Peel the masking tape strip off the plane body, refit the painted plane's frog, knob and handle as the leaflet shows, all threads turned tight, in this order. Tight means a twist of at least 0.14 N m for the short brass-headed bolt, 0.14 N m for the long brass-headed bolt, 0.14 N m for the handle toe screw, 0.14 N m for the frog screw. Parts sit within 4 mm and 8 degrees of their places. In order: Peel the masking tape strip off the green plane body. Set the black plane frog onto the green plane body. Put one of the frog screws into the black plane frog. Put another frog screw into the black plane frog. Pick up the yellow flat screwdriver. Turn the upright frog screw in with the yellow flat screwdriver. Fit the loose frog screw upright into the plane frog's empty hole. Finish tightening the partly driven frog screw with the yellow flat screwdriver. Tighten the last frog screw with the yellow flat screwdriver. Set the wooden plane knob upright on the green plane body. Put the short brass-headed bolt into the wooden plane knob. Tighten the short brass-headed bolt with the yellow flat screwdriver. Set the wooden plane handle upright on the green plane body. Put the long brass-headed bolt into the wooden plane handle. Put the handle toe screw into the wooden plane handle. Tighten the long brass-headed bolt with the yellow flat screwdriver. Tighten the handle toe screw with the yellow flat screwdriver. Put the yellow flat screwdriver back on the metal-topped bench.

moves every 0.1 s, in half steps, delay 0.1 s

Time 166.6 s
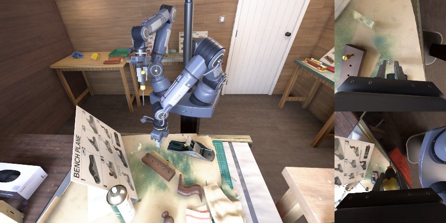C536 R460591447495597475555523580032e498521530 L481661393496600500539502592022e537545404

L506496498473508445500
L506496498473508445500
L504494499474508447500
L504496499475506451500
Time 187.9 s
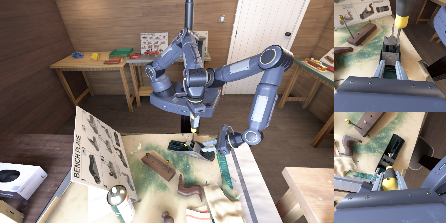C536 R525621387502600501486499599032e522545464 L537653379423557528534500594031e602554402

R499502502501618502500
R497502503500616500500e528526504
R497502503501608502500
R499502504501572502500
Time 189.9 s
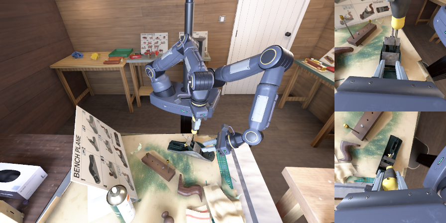C536 R526621385497600508485492599032e522551458 L537653379423557528534500594031e602554402

R499498502
R498500501
R496500499
R496500501
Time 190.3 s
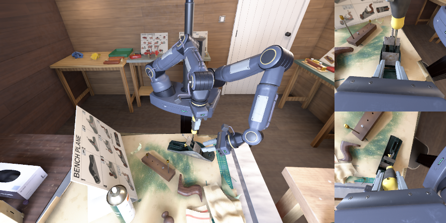C536 R525621384497600508485491599032e522551458 L537653379423557528534500594031e602554402

R498502501
R501502502500502500500
R501502502500504500500
R501502504498506501500
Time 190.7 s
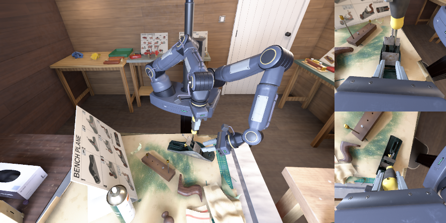C536 R525621384497600509486491599032e522551457 L537653379423557528534500594031e602554402

R503502503
R503500503498504501500
R503500503499506498500
R503500503499506498500
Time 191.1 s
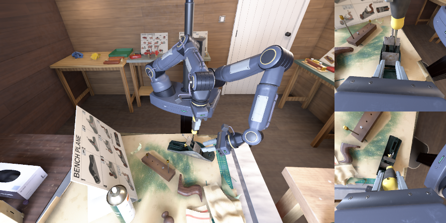C536 R526621384496600508490491599032e522551457 L537653379423557528534500594031e602554402

R505500503499504498500
R506500505499504498500
R506500505499508498500
R503500503499518498500
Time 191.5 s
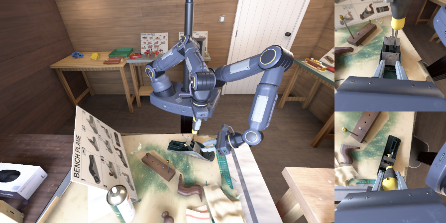C536 R526621384495600508493492599032e523552457 L537653379423557528534500594031e602554402

R499500502498530499500
R499500502498534499500
R499500504498536501500
R501500502498538501500
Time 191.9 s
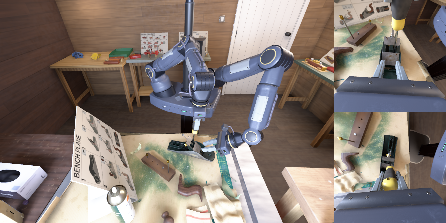C536 R526621384497600508513493599032e523552458 L537653379423557528534500594031e602554402

R499500502498536501500
R499500502498524501500
hold
hold
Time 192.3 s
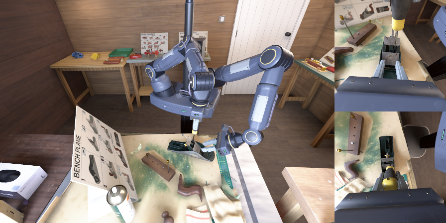C536 R526621384497600508532494595032e524553458 L537653379423557528534500594031e602554402

R499494502500494500500
R499488504499488498500
R498472507497492497500
R495460510493500496500
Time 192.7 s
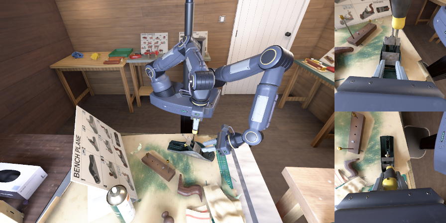C536 R526620384497600507527494596032e524552458 L537653379423557528534500594031e602554402

R491450513490508495500
R492448515490504495500
R495458510493470496500
R496474501495432497500
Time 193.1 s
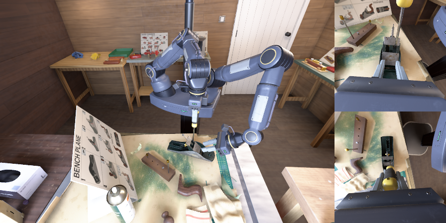C536 R525610386501600501528499596032e522545464 L537653379423557528534500594031e602554402

R496486495499410498500e478490490
R496488495500406500500e479496485
R496490495500404500500e477496486
R497490497500404500500
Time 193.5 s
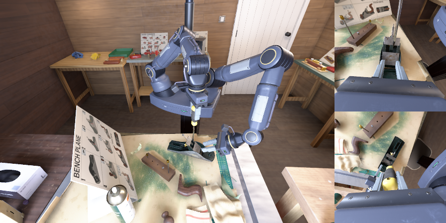C536 R525608385501600501465500594032e518542463 L537653379423557528534500594031e602554402

R497490497500404500500
R497490497500404500500
R496490495499402498500
R496490495500406500500e481500485
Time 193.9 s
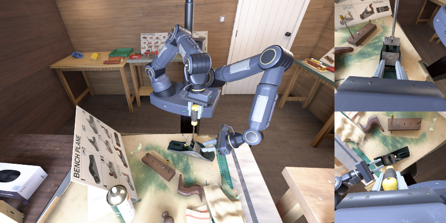C536 R524606384501600502414500551032e512540461 L537653379423557528534500594031e602554403

R497486490500410500500e484504482
R497484488500426500500e486508479
R495488491500454500500
R496496499500482500500
